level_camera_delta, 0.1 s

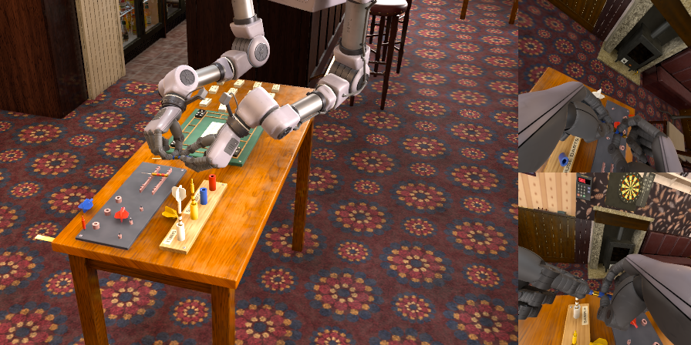R -204 751 1277, 23 88 -42, -66 -18 -73, 0, tips 15 37 108, 22 54 110, 5 44 69, -11 41 62, -27 38 56. L -164 730 1263, -87 39 30, 2 -58 81, 0, tips 16 -41 124, 21 -54 125, 5 -53 126, -12 -43 56, -28 -40 51. Base. Camera 940, 1 52 85, 100 -2 0

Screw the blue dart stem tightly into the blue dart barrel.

R500500500t502505498i500495497m500500499r500500499l500500500 L502500500500500500501t500500500m500500500r500500500l500500500 B500500500
